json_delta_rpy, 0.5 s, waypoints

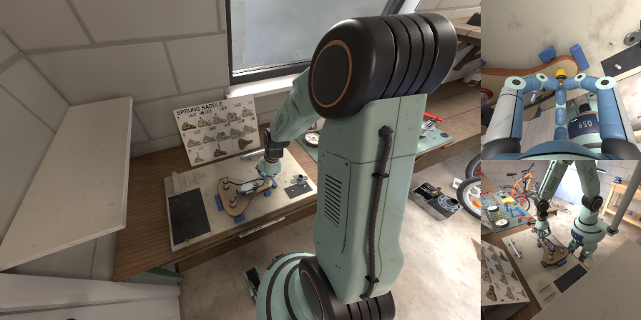R 366 -73 90, 0 1 -100, -88 -48 0, 7, tips 0 -11 133, 10 6 133, -10 6 133. Base. Head -22 51. Camera 43 182 709, 59 -23 -77, -37 -93 0

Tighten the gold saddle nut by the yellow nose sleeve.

{"arm": {"position": {"x": 0.9, "y": -0.4, "z": -0.9}, "rotation": {"roll": -0.2, "pitch": 0.0, "yaw": -17.5}, "grip": 0.08, "thumb": {"thumb_x": 0.0, "thumb_y": -3.1, "thumb_z": 0.1}, "index": {"index_x": 3.0, "index_y": 2.0, "index_z": 0.1}, "middle": {"middle_x": -3.0, "middle_y": 2.0, "middle_z": 0.1}}, "head": {"pan": 0.1, "tilt": 0.0}}
